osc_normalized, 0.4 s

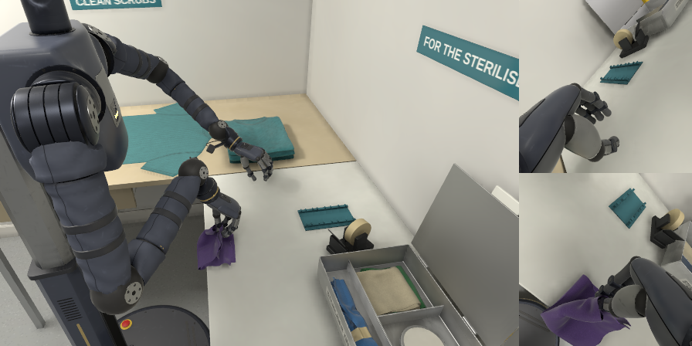R 335 -54 926, -21 -1 -98, 98 2 -21, 0, tips 14 39 126, 22 51 126, 3 49 126, -13 47 122, -27 49 109. L 517 180 912, 26 -23 -94, -70 63 -35, 34, tips 15 -22 124, 21 -71 126, 4 -72 125, -12 -72 122, -28 -74 109. Base. Camera 236 -794 1611, 23 80 -56, 96 -28 -1

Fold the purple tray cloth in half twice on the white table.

[0.017, 0.001, -0.040, 0.000, 0.096, -0.024, 1.00, 0.000, 0.000, 0.000, 0.000, 0.000, 0.000, 0.000, 0.000, 0.000, 0.000, 0.000, 0.000, 0.000, 0.000, 0.000, 0.000, 0.000, 0.000, 0.000, 0.000, 0.000, 0.30, 0.000, 0.000, 0.000, 0.000, 0.000, 0.000, 0.000, 0.000, 0.000, 0.000, 0.000, 0.000, 0.000, 0.000, 0.000, 0.000, 0.000, 0.000]
